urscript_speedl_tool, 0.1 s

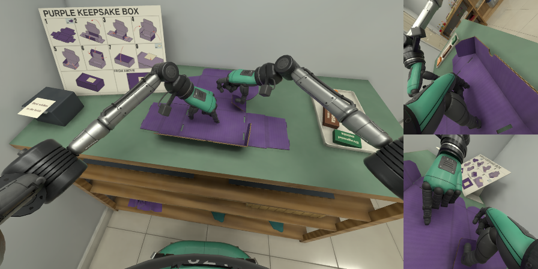R 98 429 509, -24 96 14, -83 -28 49, 32, tips 16 15 108, 16 80 109, 6 43 75, -9 40 66, -21 39 60. L 8 456 418, 3 98 20, -99 0 15, 56, tips 8 2 124, 11 -93 127, 6 -45 63, -10 -43 56, -22 -41 51. Base. Head 3 47. Camera 470, 0 79 61, 100 0 0

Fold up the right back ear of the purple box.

speedl(in_tool([0.010, 0.011, 0.086, 0.00, 0.00, 0.00]), a=5) # right
rq_move(171) # right
set_thumb([0.000, 0.000, 0.000]) # right
set_index([0.000, 0.000, 0.000]) # right
set_middle([0.000, 0.000, 0.000]) # right
set_ring([0.000, 0.000, 0.000]) # right
set_little([0.000, 0.000, 0.000]) # right
speedl(in_tool([0.000, 0.000, 0.000, 0.00, 0.00, 0.00]), a=5) # left
rq_move(147) # left
set_thumb([0.000, 0.000, 0.000]) # left
set_index([0.000, 0.000, 0.000]) # left
set_middle([0.000, 0.000, 0.000]) # left
set_ring([0.000, 0.000, 0.000]) # left
set_little([0.000, 0.000, 0.000]) # left
set_base([0.000, 0.000, 0.00])
set_head([0.00, 0.00])
